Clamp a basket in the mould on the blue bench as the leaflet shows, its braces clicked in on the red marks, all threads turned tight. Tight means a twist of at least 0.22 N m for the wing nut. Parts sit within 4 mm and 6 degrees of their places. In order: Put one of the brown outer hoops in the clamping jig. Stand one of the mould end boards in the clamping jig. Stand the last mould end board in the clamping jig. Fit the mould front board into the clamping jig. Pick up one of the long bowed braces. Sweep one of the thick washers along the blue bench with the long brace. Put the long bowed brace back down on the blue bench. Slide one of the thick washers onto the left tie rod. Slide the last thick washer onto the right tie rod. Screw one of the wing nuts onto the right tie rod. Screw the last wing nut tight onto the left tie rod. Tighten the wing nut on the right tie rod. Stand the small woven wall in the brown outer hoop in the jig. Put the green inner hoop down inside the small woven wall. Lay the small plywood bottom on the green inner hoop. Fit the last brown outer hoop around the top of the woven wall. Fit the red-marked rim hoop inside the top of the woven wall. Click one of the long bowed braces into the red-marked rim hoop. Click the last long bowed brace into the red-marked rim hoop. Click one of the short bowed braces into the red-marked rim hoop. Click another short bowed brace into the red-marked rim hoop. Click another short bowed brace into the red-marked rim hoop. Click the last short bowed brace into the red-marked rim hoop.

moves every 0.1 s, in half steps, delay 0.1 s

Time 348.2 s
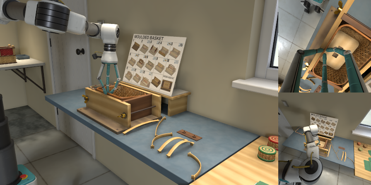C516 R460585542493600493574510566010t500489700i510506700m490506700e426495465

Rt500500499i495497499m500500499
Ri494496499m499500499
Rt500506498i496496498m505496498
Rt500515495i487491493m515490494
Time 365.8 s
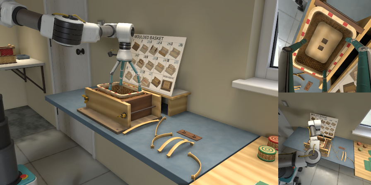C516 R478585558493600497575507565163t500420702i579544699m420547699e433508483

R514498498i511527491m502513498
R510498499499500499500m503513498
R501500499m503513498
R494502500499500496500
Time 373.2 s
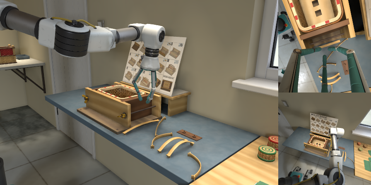C516 R509587513488599510597514482027t500480699i518510699m483510699e447512443

R484610476499598520500
R454600488498586518500
R451570496498558513500
hold
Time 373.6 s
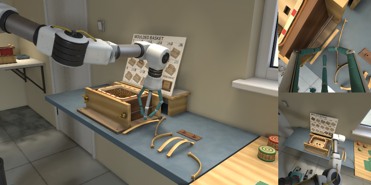C516 R506606510484597517571524434027t500480699i518510699m483510699e444519444

R487506501
Re504496504
hold
hold
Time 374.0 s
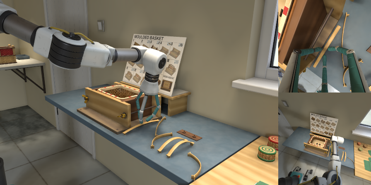C516 R504608510483597518565525428027t500480699i518510699m483510699e443521441

R497496500
hold
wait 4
R496518498
R493536498
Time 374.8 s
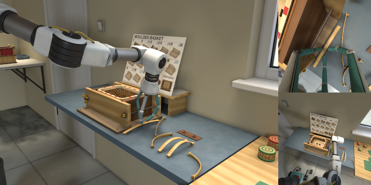C516 R504608510484597519565525428027t500480699i518510699m483510699e443520441

R493536498499498501500
hold
R497502500500500500500
hold
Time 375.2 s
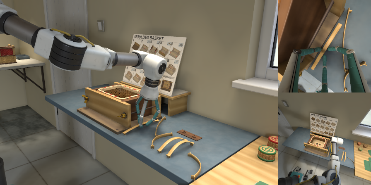C516 R504614510483597518566525429027t500480699i518510699m483510699e443522443

hold
R496496501
R494496503
hold
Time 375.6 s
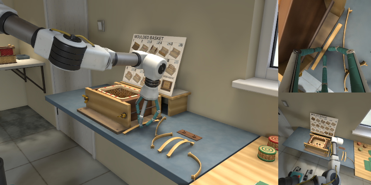C516 R504614510483597518565525429027t500480699i518510699m483510699e443522443

hold
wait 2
Rt500505500i496498500m504498500
hold
Rt500505500
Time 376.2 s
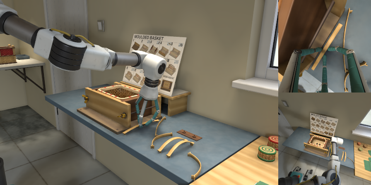C516 R504614510483597518565525429023t500483699i516509699m484509699e443522443

Rt500499500i496498500m504497500
Rt500499500i496497500
Ri496497500m504497500
Ri496497500m504497500
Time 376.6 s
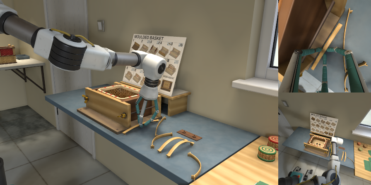C516 R503614510483597518565525429017t500482700i512507699m488507699e443522443

Ri496497500m504497500
Ri496497500m504497500
Ri495497500m505497500
Ri495496500m505496500
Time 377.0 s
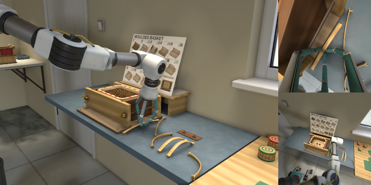C516 R503614510483597518565525429013t500481700i508506700m492505700e443522443

Ri495496499m505496499
Rt500505498i496496497m504496497
Rt500507498i495496497m505496497
hold
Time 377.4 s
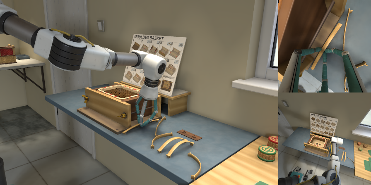C516 R503614510483597518565525429009t500480700i505504700m495504700e443522443

hold
hold
R499482499
R499460496500498500500
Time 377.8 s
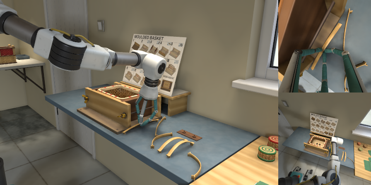C516 R503613510483597518565525429005t500484699i505502699m495502699e443522443

R501424486500490497500
R501394475500482494500t500501500i495499498m505499498
R503374470500470492500t500501500
R503366476500460492500t500502502i497500501m503500501
